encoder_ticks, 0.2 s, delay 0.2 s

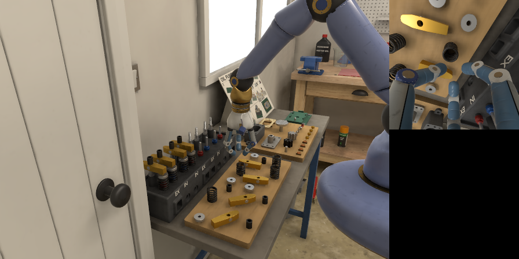R joints -9 33 -17 108 14 40 -13, 505 -34 107, 1 0 -100, 100 -5 1, 28, tips 0 -22 147, 19 11 146, -19 10 146. Torso joints 578. Base. Camera 141 823 594, 49 -77 -40, -85 -52 -3
1943,2426,1855,3280,2209,2504,1897,28,0,-22,147,19,11,146,-19,10,146,578,0,0,2048

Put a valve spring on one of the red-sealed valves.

1931,2432,1863,3317,2220,2465,1912,28,0,-21,146,18,10,146,-19,10,146,578,0,0,2048
